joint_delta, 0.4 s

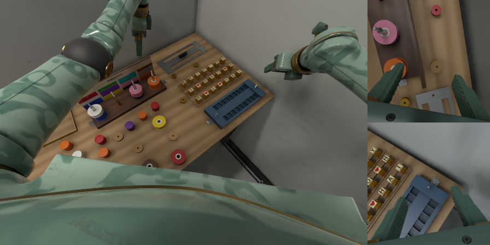R joints 58 52 -56 109 70 -90 -104, 563 -273 176, 57 1 -82, 1 -100 0, 65. L joints 73 5 -22 41 67 -145 -4, 620 265 177, -9 25 -97, 93 36 1, 72. Torso joints 354. Base. Camera 122 9 568, 43 6 -90, 14 -99 0

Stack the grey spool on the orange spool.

L434569667558524432852500 B500500500
